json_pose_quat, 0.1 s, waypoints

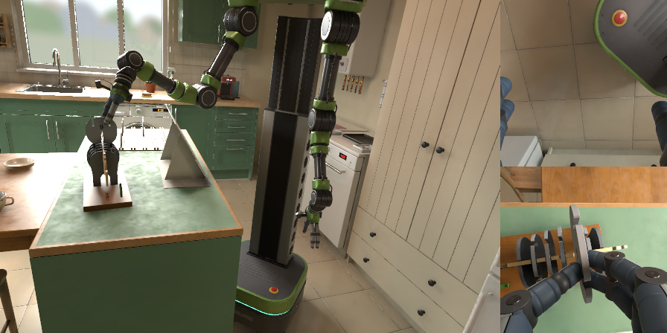R 629 -468 1131, 21 -38 -90, -67 -73 15, 0, tips 0 -8 144, 12 9 146, -12 8 146. L 145 266 628, 8 5 -100, -82 -56 -10, 126, tips 0 75 145, 12 -74 147, -12 -74 147. Base. Camera 1456 514 1427, -86 -39 -34, -44 89 9
{"right": {"position": [0.629, -0.468, 1.131], "rotation": [0.143, 0.915, -0.337, 0.169], "gripper": 0.000, "thumb": [0.000, -0.008, 0.144], "index": [0.012, 0.009, 0.146], "middle": [-0.012, 0.008, 0.146]}, "left": {"position": [0.145, 0.266, 0.628], "rotation": [0.043, -0.884, 0.466, -0.022], "gripper": 0.126, "thumb": [0.000, 0.075, 0.145], "index": [0.012, -0.074, 0.147], "middle": [-0.012, -0.074, 0.147]}, "base": [0.000, 0.000, 0.000]}

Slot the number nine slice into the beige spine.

{"right": {"position": [0.629, -0.468, 1.095], "rotation": [0.140, 0.915, -0.338, 0.170], "thumb": [0.000, 0.012, 0.134], "index": [0.012, -0.009, 0.137], "middle": [-0.012, -0.012, 0.136]}, "left": {"rotation": [0.044, -0.885, 0.463, -0.023]}}
